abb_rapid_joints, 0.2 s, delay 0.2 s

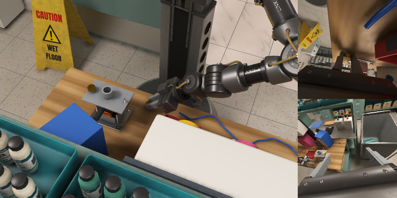R joints 20 106 12 138 -50 6 -52, 442 -372 428, 74 34 -58, 42 -91 -1, 110. L joints 77 50 -123 120 -10 -11 62, 417 148 19, 18 -68 -71, 97 24 1, 23. Torso joints 800. Camera 1029 536 972, -51 -33 -79, -54 84 -1
T_ROB_R: MoveAbsJ [19.8,105.7,12.0,138.4,-50.2,6.0,-51.6], vmax, fine, tool0;
T_ROB_R: g_MoveTo 110.0;
T_ROB_L: MoveAbsJ [77.1,50.1,-122.7,119.5,-10.3,-10.9,61.8], vmax, fine, tool0;
T_ROB_L: g_MoveTo 23.0;
Set_torso [799.8];

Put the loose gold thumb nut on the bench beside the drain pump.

T_ROB_R: MoveAbsJ [19.8,105.7,12.0,138.4,-50.1,5.9,-51.5], vmax, fine, tool0;
T_ROB_L: MoveAbsJ [77.0,50.2,-122.7,119.5,-10.3,-10.9,61.7], vmax, fine, tool0;
T_ROB_L: g_MoveTo 42.0;
